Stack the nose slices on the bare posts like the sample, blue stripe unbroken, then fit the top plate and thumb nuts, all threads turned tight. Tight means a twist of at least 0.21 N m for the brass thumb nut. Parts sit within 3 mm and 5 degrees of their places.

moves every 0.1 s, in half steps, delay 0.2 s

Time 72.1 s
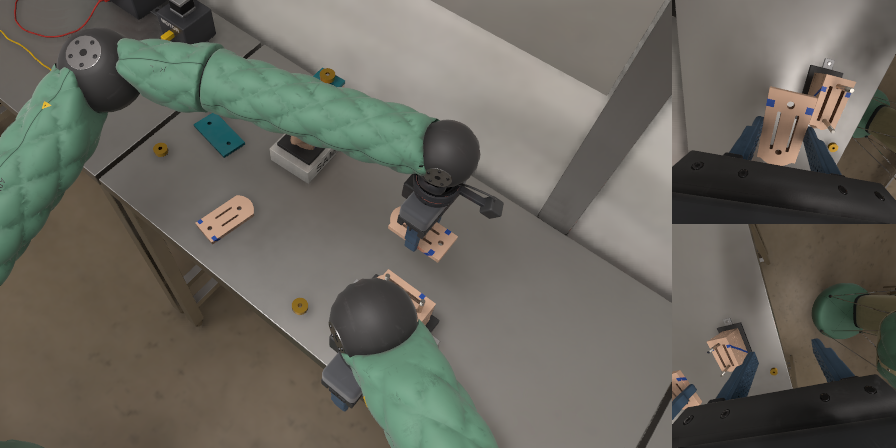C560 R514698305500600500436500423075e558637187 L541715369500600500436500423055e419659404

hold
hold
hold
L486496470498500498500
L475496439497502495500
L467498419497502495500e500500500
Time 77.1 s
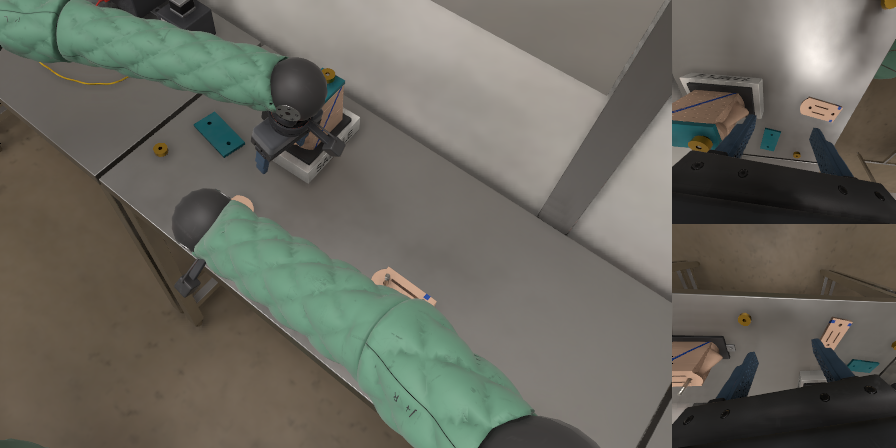C560 R466722366515596525413501549075e532616271 L477716413481596520427500432075e360656422

R426548592510540494500 L417538592510504509500e438534512
R435550577507522495500 L423552585508504508500e444538512
R452546559502508498500 L436564574e452544512
R474536533 L455568551e467544511
R491526512 L475562529e483540511
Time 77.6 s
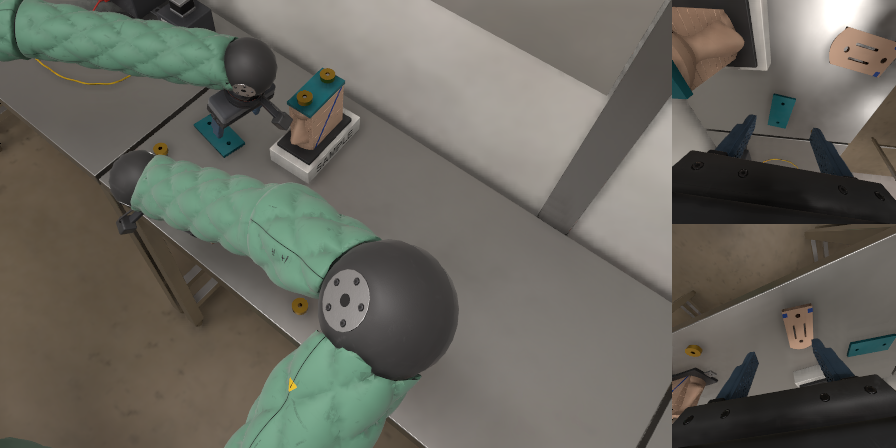C560 R447735389529593524435501576075e509621301 L455727437476593528424500435075e342663424

R498512500 L487546511e498528508
L496530501
L498512498
hold
hold
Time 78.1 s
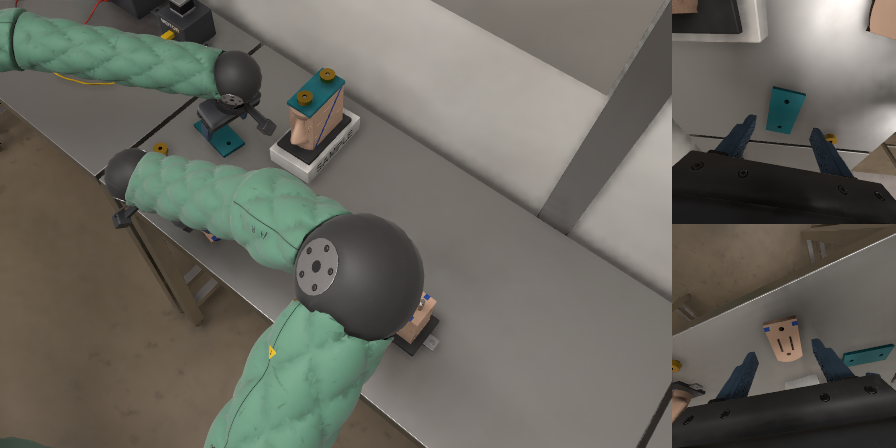C560 R445741392529593524435500576075e508623305 L450740444476593528424500435075e339669425

R500498498
hold
hold
L501496496
R503496495 L503496495
L506496493
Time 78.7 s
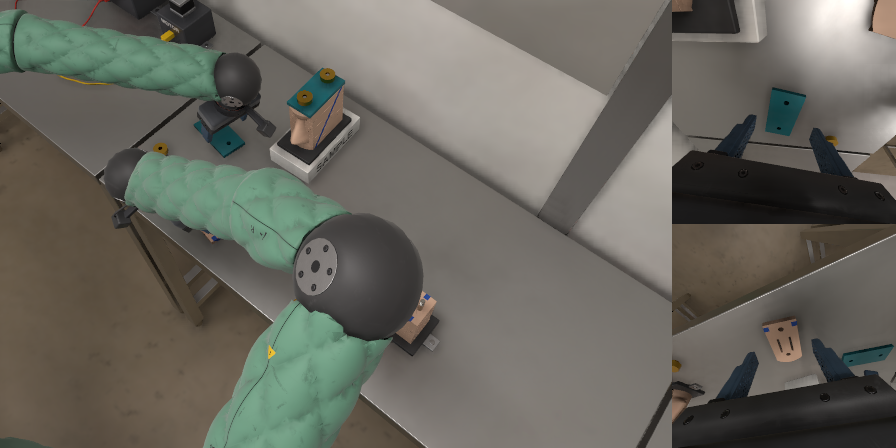C560 R445741392529593524435500576075e508623305 L450741444476593528424500435075e339669425

hold
hold
hold
R498520498
R499542496
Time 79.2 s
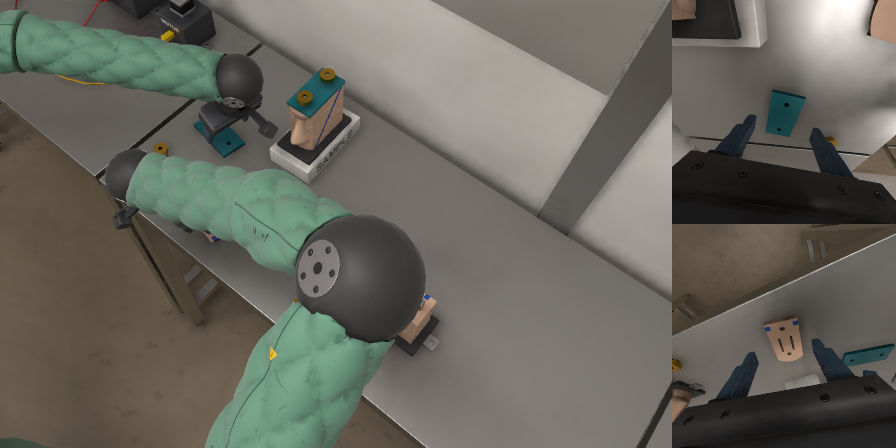C560 R445741392529593524435500576075e508623305 L451741443476593528424500435075e339669425

R499554496
R500550498 L500496498
R500538498
R501526496
R501510496
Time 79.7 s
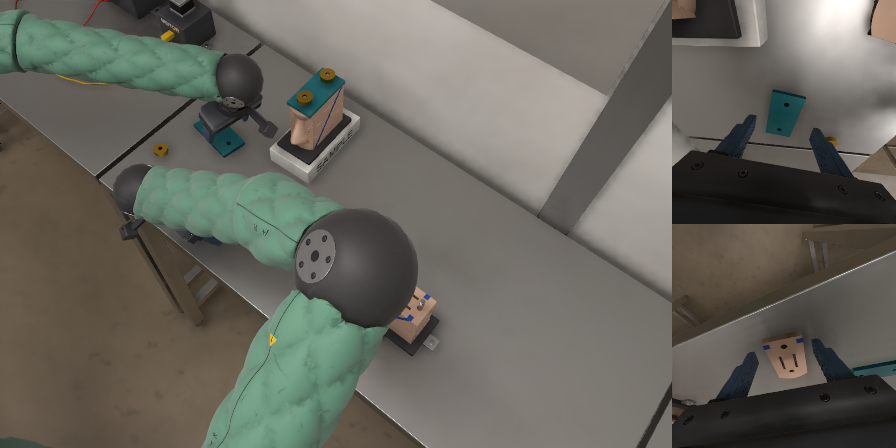C560 R445753392529593524435500576075e508629310 L451741443476593528424500435075e339669425

hold
hold
R500496498500500500460
R500498498500500500460
R500498498502500500460
R498498498502500500460
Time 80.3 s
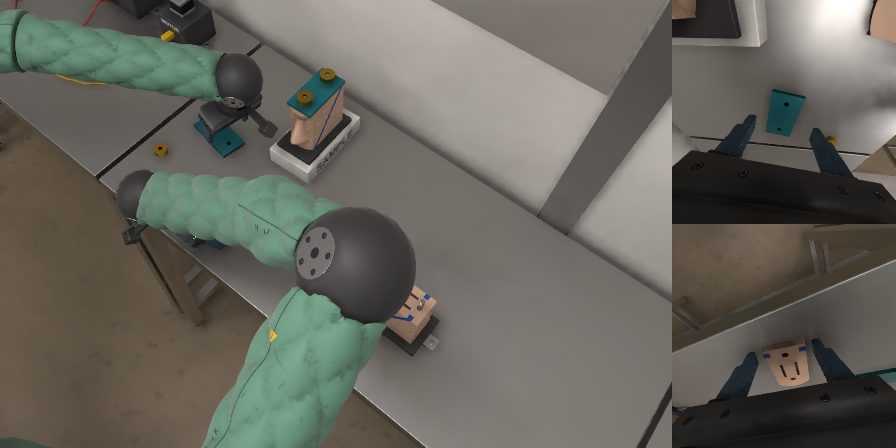C560 R445754392529593524435500576074e508630311 L451740443476593528424500435075e339669425

R499496496500500500460
R501496496500500500490
R503492497500500500490
R514472491500498500490
R531448482500492500500
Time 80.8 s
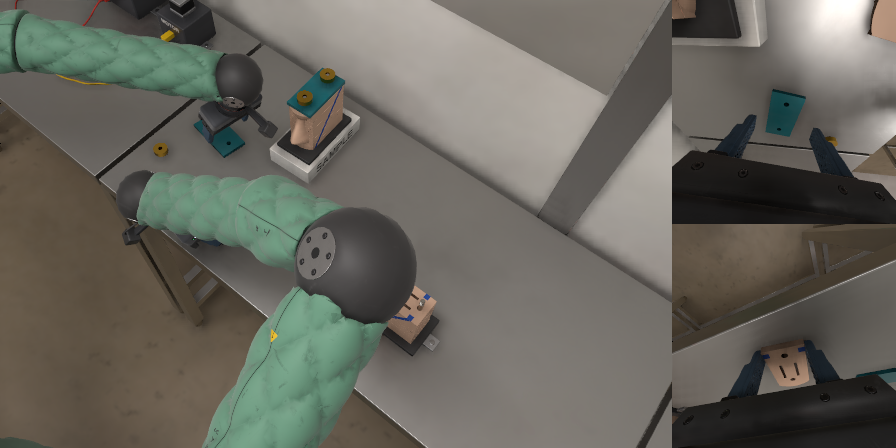C560 R445754392528593524435500576055e508630311 L451740443476593528424500435075e339669425

R558430470500472500500e566476429
R580426457500452500500e596484401
R596428450500438502500e620500380
R600438447498436502500e626520373
R600446447498438502500e617534373
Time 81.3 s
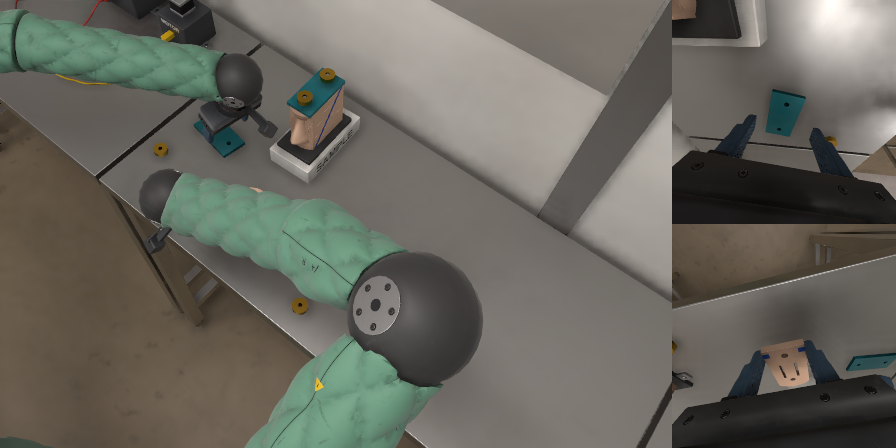C560 R461739384520593531415500553055e527624288 L451740443476593528424500435075e340668425

R602448447498438500500e612546368
R603450444498440500500e602556367
R604452442498442500500e593564370
R604456442498442500500e581570377
R606458442498442500500e569574385
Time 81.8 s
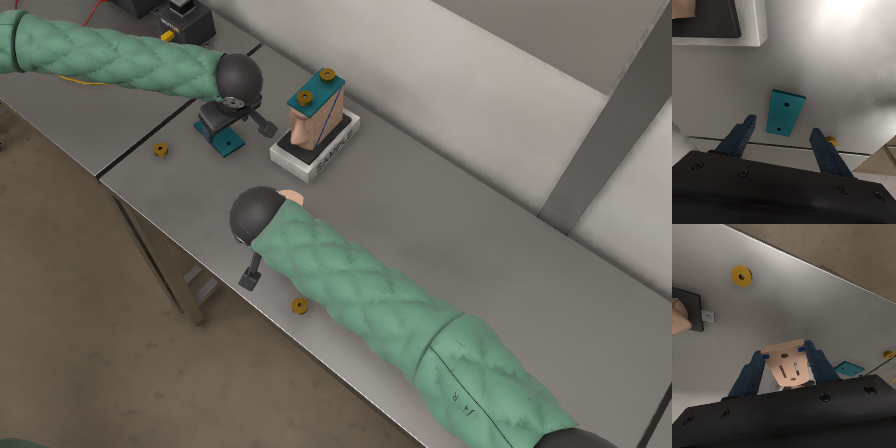C560 R488726370501594535400500502055e554634252 L451740443476593528424500435075e339669425

R608460441496440499500e559578393
R608462441496440499500e549576402
R608464439498436498500e538572412
R609468437498434498500e531570425
R604474440498442498500e522556439
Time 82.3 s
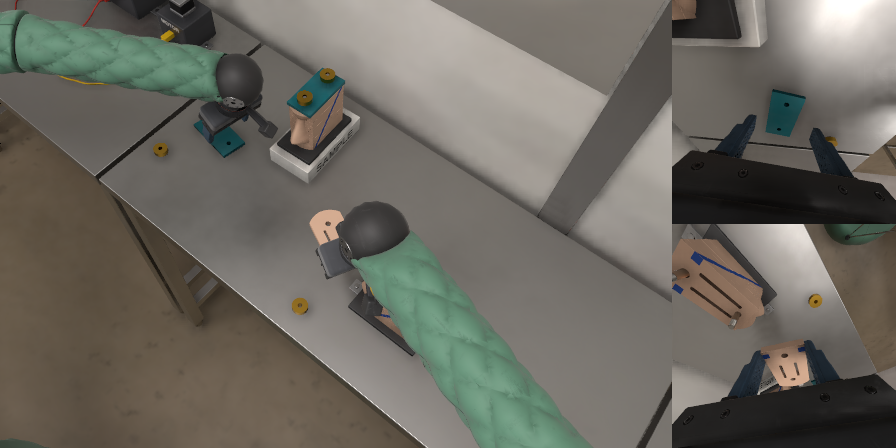C560 R516716355484594529414500450055e569651221 L451740443476593528424500435075e339669425

R601480443498452500500
R582492455498472500500
R565502466498486498500
R535510481
R510512492
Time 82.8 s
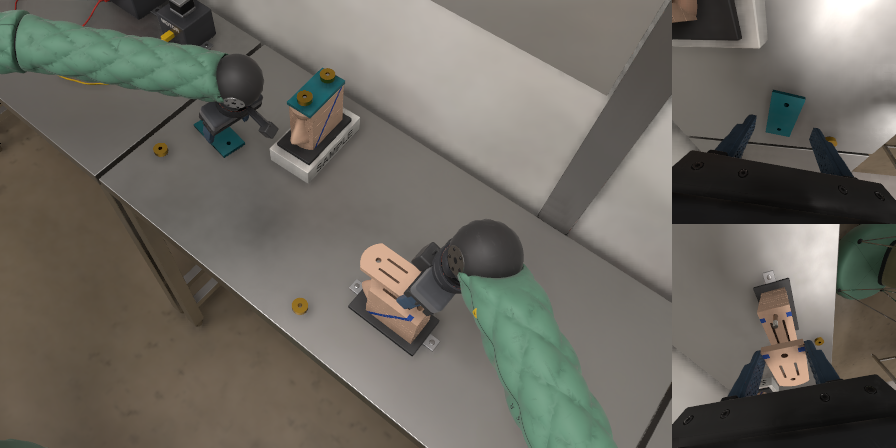C560 R539713342475595521436500423055e572663206 L451740443476593528424500435075e339669425

R498508500
hold
hold
hold
hold
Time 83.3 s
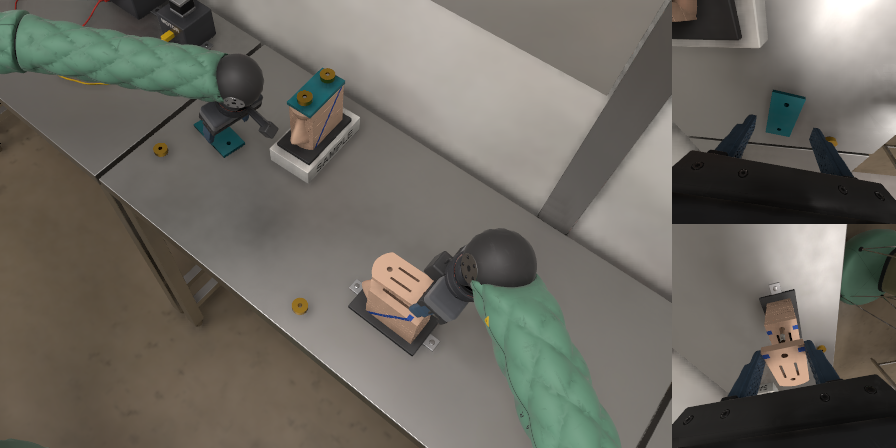C560 R541716342476595520436500423055e573664205 L451740443476593528424500435075e339669425

hold
R496496499
R496496501
R496496501
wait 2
R498508498502500502500
R498520498e504510509
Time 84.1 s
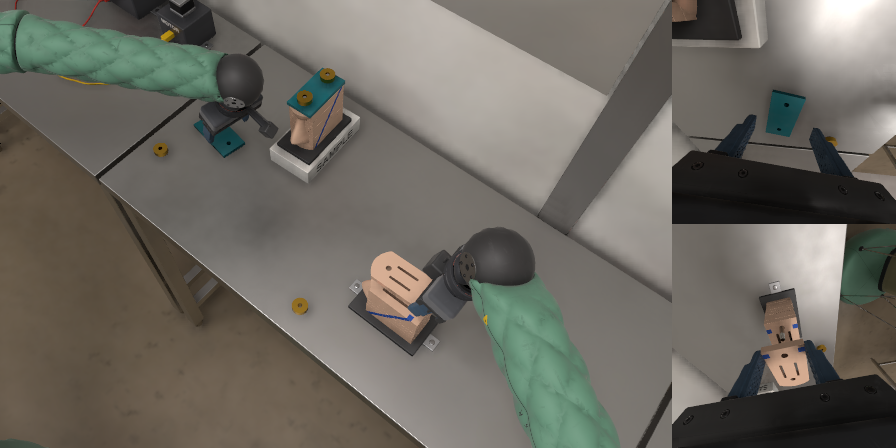C560 R541716342476595520436500423055e573664205 L451740443476593528424500435075e339669425

R498526498502500502500e504510511
R498522500
R498520500
R498518500
R498516500
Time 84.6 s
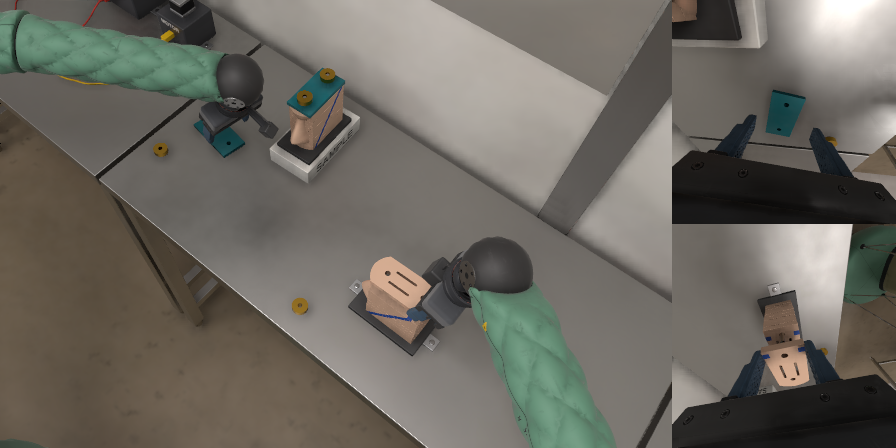C560 R541722342475594521436500423055e573666205 L451740443476593528424500435075e339669425

R498514500
R496508499
hold
hold
hold
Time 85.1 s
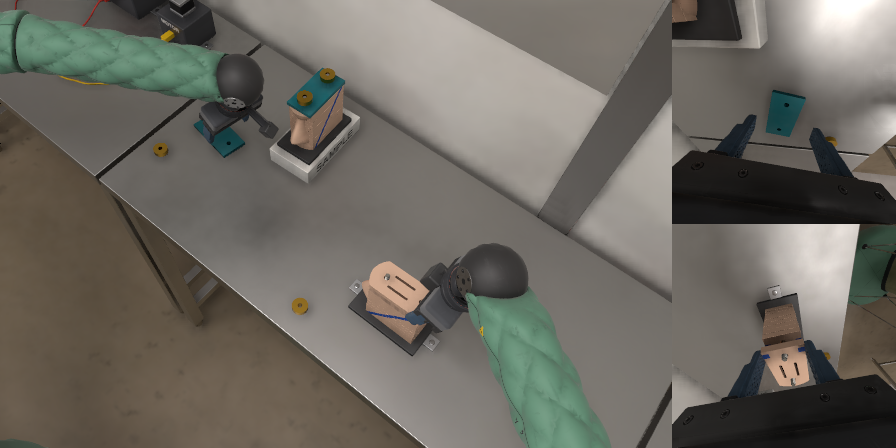C560 R541725342475594521436500423055e574667205 L451740443476593528424500435075e339669425

R498506500503500505500 L498520500
R498516500506500508500 L498542500
R498520500506500508500 L498556500
R498514500 L498554500
L496540499e515518506
R497500497502500500520 L497526497
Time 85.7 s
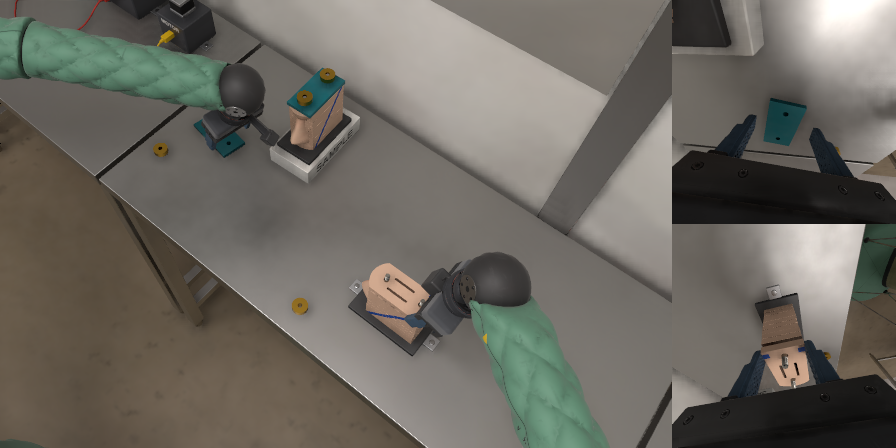C560 R541729342471593524436500423055e575671203 L451749443475593528424500435075e340674427

L498508498
L498502498
hold
hold
R498496500
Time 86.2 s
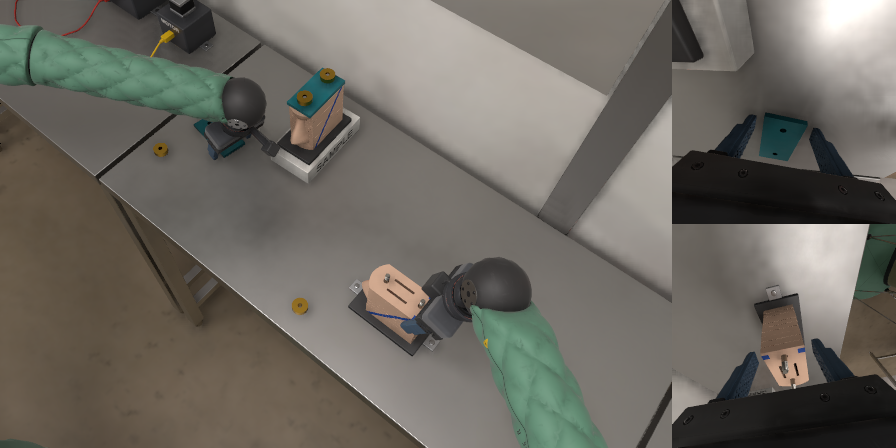C560 R541729342470592525436500423075e575672203 L451754443476593528424500435075e340675427

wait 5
L496498501
L495498503
hold
hold
hold
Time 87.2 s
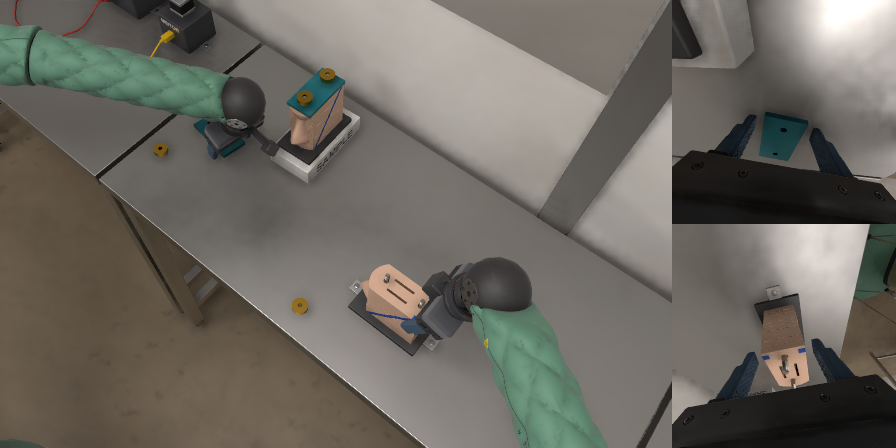C560 R541729342470592525436500423075e575672203 L451754443476593528424500435075e340675427

L498498498502500500460
L498498498502500500460
L498498500500500500460
L498496500500500500460
L498498500500500500490
L498496500500500500490
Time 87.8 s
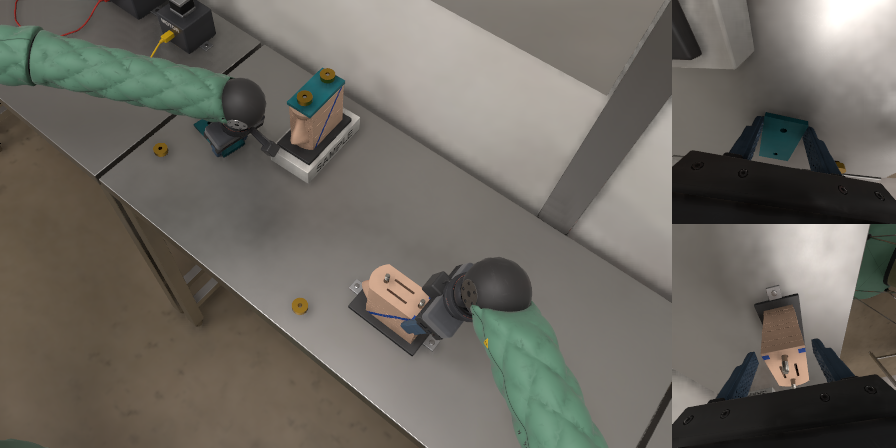C560 R541729342470592525436500423075e575672203 L451754443475592529424500435055e340675427

R499486494 L499482496500500500490
R503462486e496486499 L504454493
R499434467498488498500 L513424478500490498500
R484416443495466493500 L529402455500466498500e551460493
R463418422494444490475 L543400436498438500500e580454492
R442436413494430488500 L552412424498412500500e594462491
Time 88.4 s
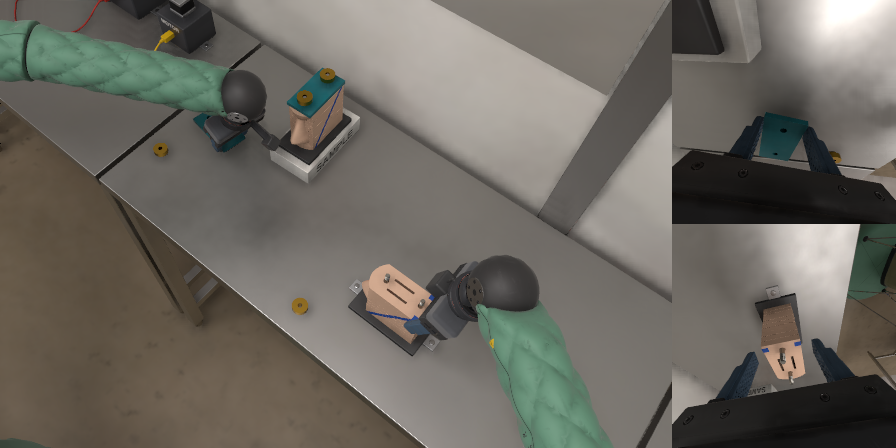C560 R541721337470593522441500419075e573668198 L452744441475593527428501431055e343669426

R427454407495420485500 L560428415498394500500e597470489
R414472409496416483500 L566438410498388498500e591476488
R414490417497422485500 L568446407498390498500e581478488
R417506424499430487500 L572450400500386498500e573480486
R434520440500448490500 L579456397500388498500e565478484
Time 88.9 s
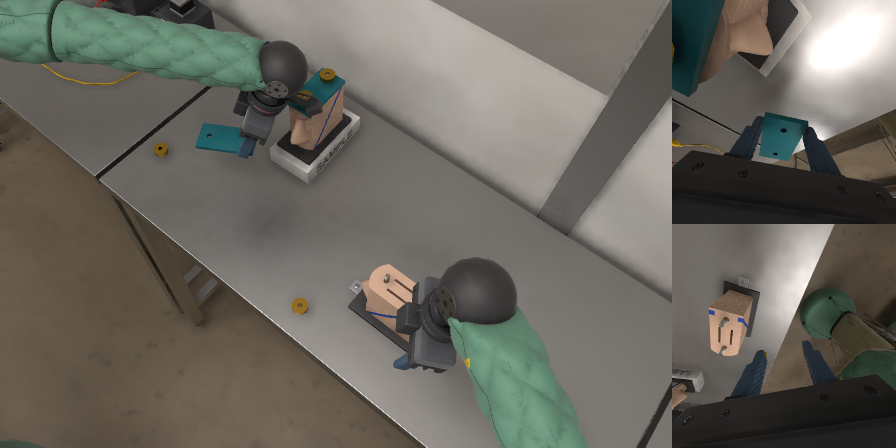C560 R524708315475597501502501400050e571665193 L468725420465594499503500400055e362659423

R452530458499472494500 L586460392500386498500e559476483
R474528480 L588464395500388498500e552470481
R485520493 L590468395500386498500e546466478
R494510499 L589474399501388496500e541460474
R496502501 L588478401501388496500e540452468
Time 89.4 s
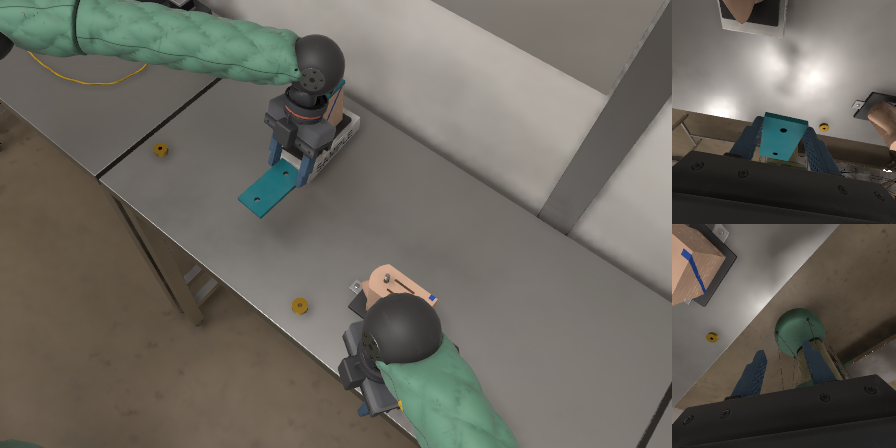C560 R512715304482598494531500405050e572666191 L489715394481594472585501448055e374650418

R496498501500498500500 L583482408500390498500e539442462
L577486415500392498500e544434453
R498496500500500500500 L576490419500394498500e553422440
L576496419502406498500e568422427
L574502418500424498500e581430422
